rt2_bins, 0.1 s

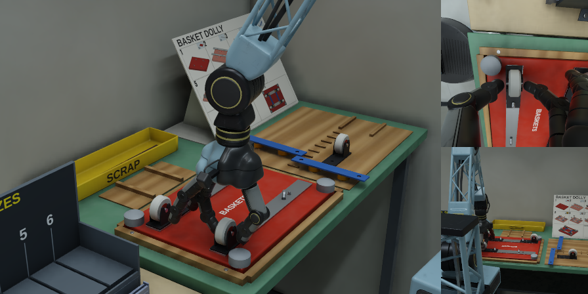R 568 141 63, 4 0 -100, 99 12 4, 37, tips 0 -32 176, 30 101 172, 0 28 178, -30 102 173. Base. Camera -117 961 695, 60 -69 -40, -76 -66 1

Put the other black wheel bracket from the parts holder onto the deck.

0 130 116 136 128 128 128 176 128 128 128 128 131 126 128 127 128 128 131 126 128 128 128
